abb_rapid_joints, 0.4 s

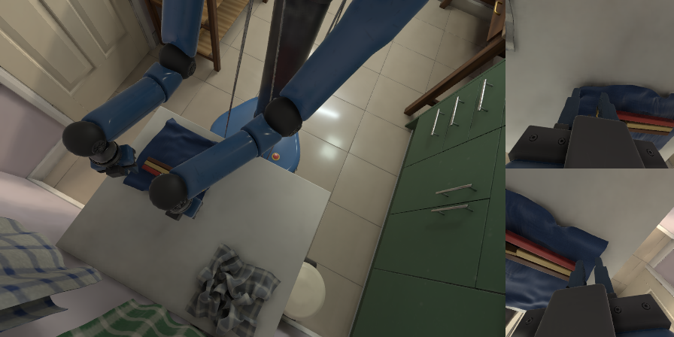R joints 2 22 87 0 -109 -43, 564 -235 822, 0 0 -100, 65 -76 0, 19. L joints -25 34 67 0 -101 25, 581 -21 821, 0 0 -100, 0 -100 0, 33. Torso joints 635. Base. Camera 605 140 1521, -30 -6 -95, -45 89 8
T_ROB_R: MoveAbsJ [2.3,22.4,86.5,-0.1,-109.0,-42.7], vmax, fine, tool0;
T_ROB_R: g_MoveTo 19.0;
T_ROB_L: MoveAbsJ [-25.3,34.4,66.6,0.0,-100.9,25.2], vmax, fine, tool0;
T_ROB_L: g_MoveTo 33.5;
Set_torso [634.6];
Set_base [0.0,0.0,0.0];

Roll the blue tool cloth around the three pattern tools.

T_ROB_R: MoveAbsJ [1.7,24.5,82.8,-0.1,-107.3,-25.7], vmax, fine, tool0;
T_ROB_R: g_MoveTo 23.6;
T_ROB_L: MoveAbsJ [-25.3,34.7,65.0,0.0,-99.6,25.2], vmax, fine, tool0;
Set_base [-0.1,0.0,0.0];
